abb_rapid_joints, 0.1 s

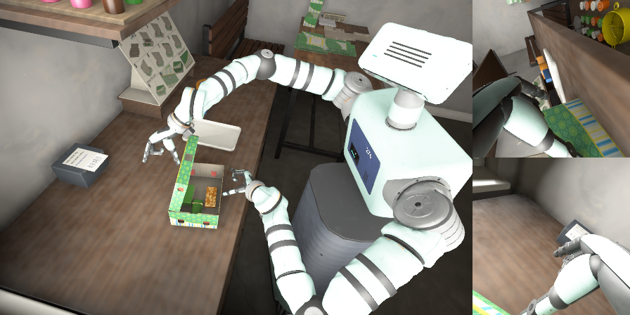R joints 110 39 -86 67 96 -62 88, 704 -20 162, 0 31 -95, 100 -8 -3, 60, tips 12 -10 103, 12 89 104, 5 36 62. L joints 62 45 -66 119 21 -36 -5, 502 -41 52, 82 -29 -49, 28 95 -11, 60, tips 13 11 103, 13 -88 104, 5 -36 62. Torso joints 156. Base. Camera 544 503 725, -8 -70 -71, -100 3 8
T_ROB_R: MoveAbsJ [109.7,38.6,-86.4,67.5,95.6,-62.1,88.3], vmax, fine, tool0;
T_ROB_R: g_MoveTo 59.7;
T_ROB_R: Set_thumb [12.4,-9.6,103.5];
T_ROB_R: Set_index [12.4,89.1,103.7];
T_ROB_R: Set_middle [5.3,36.3,62.0];
T_ROB_L: MoveAbsJ [62.0,44.7,-65.7,119.3,21.3,-36.5,-4.8], vmax, fine, tool0;
T_ROB_L: g_MoveTo 60.4;
T_ROB_L: Set_thumb [13.0,10.6,103.2];
T_ROB_L: Set_index [13.1,-88.4,104.1];
T_ROB_L: Set_middle [5.4,-36.4,62.0];
Set_torso [156.2];
Set_base [0.0,0.0,0.0];

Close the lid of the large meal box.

T_ROB_R: MoveAbsJ [109.8,40.2,-87.0,72.2,95.5,-63.2,91.8], vmax, fine, tool0;
T_ROB_R: g_MoveTo 61.8;
T_ROB_R: Set_thumb [13.0,-11.3,103.0];
T_ROB_R: Set_index [12.4,89.3,103.7];
T_ROB_R: Set_middle [5.3,37.0,61.9];
T_ROB_L: MoveAbsJ [62.0,44.8,-65.7,119.3,21.3,-36.3,-4.8], vmax, fine, tool0;
T_ROB_L: g_MoveTo 60.2;
T_ROB_L: Set_thumb [13.0,9.7,103.3];
T_ROB_L: Set_index [13.3,-89.5,104.3];
T_ROB_L: Set_middle [5.4,-36.6,61.3];
